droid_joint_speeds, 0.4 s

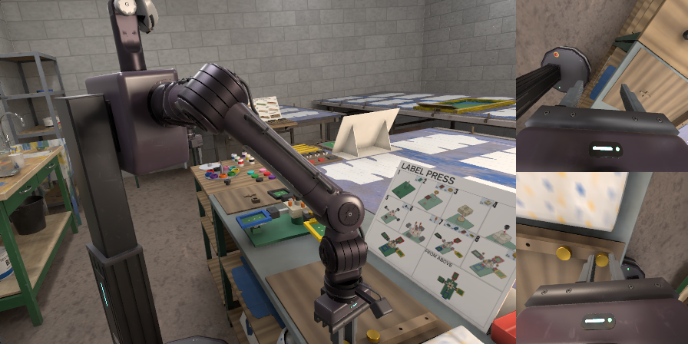R joints 72 115 -124 84 -40 13 -20, 88 -665 48, 0 0 -100, -99 13 0, 24. L joints 123 70 -131 129 -75 2 59, 356 287 212, 0 0 -100, 100 5 0, 70. Torso joints 814. Base. Camera -350 -961 575, 63 72 -29, 73 -67 -9

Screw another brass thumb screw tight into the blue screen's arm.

[-0.13, 0.26, 0.46, 0.26, -0.35, -0.06, -0.18, 0.88, 0.00, 0.00, 0.00, 0.00, 0.00, 0.00, 0.00, 0.36, -0.001, 0.000, 0.000, 0.000]
